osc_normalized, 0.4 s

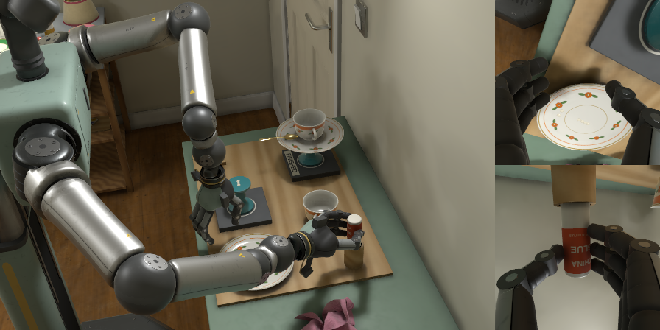R 689 -244 124, 83 46 -32, -49 87 -4, 26, tips 0 -23 145, 23 19 147, 0 21 146, -23 20 146. L 401 -93 65, 1 0 -100, 92 38 0, 66, tips 0 42 145, 23 -41 147, 0 -41 146, -23 -41 146. Base. Camera 350 -1281 1153, 9 79 -61, 98 -17 -8

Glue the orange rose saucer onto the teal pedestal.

[-0.002, 0.000, -0.062, 0.000, 0.000, 0.000, 0.82, 0.000, 0.000, 0.000, 0.000, 0.000, 0.000, 0.000, 0.000, 0.000, 0.000, 0.000, 0.000, 0.000, 0.000, 0.000, 0.000, 0.000, 0.000, -0.05, 0.000, 0.000, 0.000, 0.000, 0.000, 0.000, 0.000, 0.000, 0.000, 0.000, 0.000, 0.000, 0.000, 0.000, 0.000]
